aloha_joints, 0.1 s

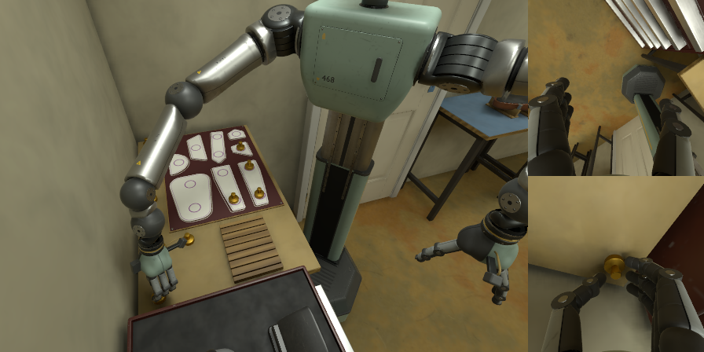R joints 66 28 -86 49 -57 -12 27, 688 -273 906, 22 4 -97, 19 98 9, 28, tips 0 -24 145, 23 22 146, 0 22 146, -23 23 146. L joints 127 75 -135 128 -78 2 -131, 379 382 1115, -1 0 -100, 0 -100 0, 126, tips 0 76 145, 23 -74 147, 0 -74 147, -23 -74 147. Torso joints 921. Base. Camera 866 166 1676, -64 -37 -67, -51 86 2
[2.224, 1.312, -2.355, 2.232, -1.362, 0.038, -2.280, 1.00, 0.000, 0.076, 0.145, 0.023, -0.074, 0.147, 0.000, -0.074, 0.147, -0.023, -0.074, 0.147, 1.154, 0.491, -1.504, 0.851, -0.989, -0.207, 0.466, 0.22, 0.000, -0.024, 0.145, 0.023, 0.022, 0.146, 0.000, 0.022, 0.146, -0.023, 0.023, 0.146, 0.921, 0.000, 0.000, 0.000]

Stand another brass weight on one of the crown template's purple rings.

[2.225, 1.312, -2.355, 2.233, -1.362, 0.038, -2.280, 1.00, 0.000, 0.076, 0.145, 0.023, -0.074, 0.147, 0.000, -0.074, 0.147, -0.023, -0.074, 0.147, 1.137, 0.461, -1.513, 0.789, -0.959, -0.190, 0.437, 0.14, 0.000, -0.018, 0.145, 0.023, 0.017, 0.146, 0.000, 0.018, 0.147, -0.023, 0.019, 0.146, 0.921, 0.000, 0.000, 0.000]
